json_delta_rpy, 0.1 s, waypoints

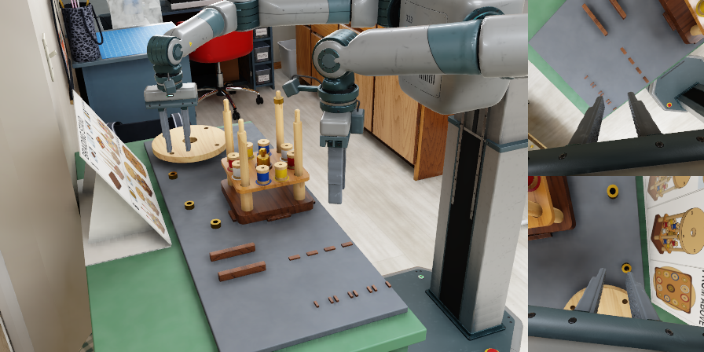R 737 -168 110, -1 0 -100, 96 -28 -1, 38. L 525 366 213, 0 0 -100, -51 -86 0, 45. Base. Camera 917 1204 749, -25 -84 -48, -95 31 -5

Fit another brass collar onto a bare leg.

{"right": {"position": {"x": 22.2, "y": -12.3, "z": -38.8}, "rotation": {"roll": -0.3, "pitch": -0.5, "yaw": 0.3}}, "left": {"position": {"x": -0.2, "y": 0.4, "z": -0.2}, "rotation": {"roll": -0.3, "pitch": -0.3, "yaw": -0.2}}, "base": {"forward": 0.5, "left": 0.0, "turn_left": 0.0}}
